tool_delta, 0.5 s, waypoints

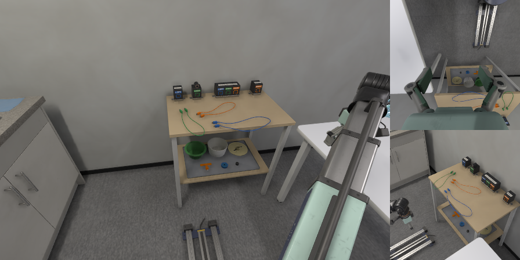R 543 459 523, 0 100 0, -99 0 -16, 96. Base. Camera 709, 0 61 80, 100 0 0

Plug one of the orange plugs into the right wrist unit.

R498500501500500500500 B599500500
